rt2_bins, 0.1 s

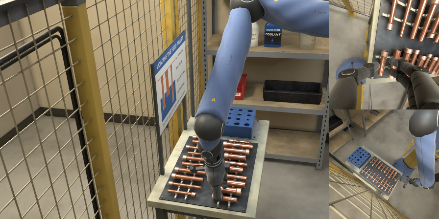R 633 34 69, 4 -34 -94, 38 -86 33, 23, tips 0 -23 177, 15 22 178, -15 22 178. Base. Camera 140 1022 976, 52 -72 -46, -83 -55 -7

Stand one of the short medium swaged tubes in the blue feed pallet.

0 128 126 123 128 128 128 216 128 128 128 128 128 128 128 128 128 128 128 128
